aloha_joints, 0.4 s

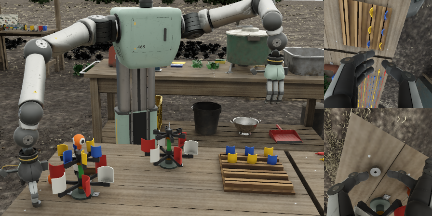R joints 80 56 -122 55 -53 17 -87, 509 -590 867, -1 0 -100, -100 -6 1, 38, tips 0 -29 129, 23 102 129, 0 27 131, -23 101 131. L joints 120 48 -127 93 -75 19 109, 558 354 1134, 0 0 -100, -92 39 0, 17, tips 0 18 145, 23 -16 147, 0 -17 147, -23 -16 146. Torso joints 872. Base. Camera 1661 -599 1550, -87 37 -31, 39 92 1
[2.100, 0.836, -2.210, 1.629, -1.316, 0.327, 1.895, 0.13, 0.000, 0.018, 0.145, 0.023, -0.016, 0.147, 0.000, -0.017, 0.147, -0.023, -0.016, 0.146, 1.393, 0.986, -2.132, 0.967, -0.918, 0.288, -1.521, 0.30, 0.000, -0.029, 0.129, 0.023, 0.102, 0.129, 0.000, 0.027, 0.131, -0.023, 0.101, 0.131, 0.872, 0.000, 0.000, 0.000]

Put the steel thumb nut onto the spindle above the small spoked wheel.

[2.100, 0.836, -2.210, 1.629, -1.316, 0.327, 1.895, 0.13, 0.000, 0.018, 0.145, 0.023, -0.016, 0.146, 0.000, -0.017, 0.146, -0.023, -0.016, 0.146, 1.396, 0.987, -2.130, 0.975, -0.921, 0.283, -1.517, 0.30, 0.000, -0.029, 0.129, 0.023, 0.102, 0.130, 0.000, 0.027, 0.131, -0.023, 0.103, 0.128, 0.872, 0.000, 0.000, 0.000]
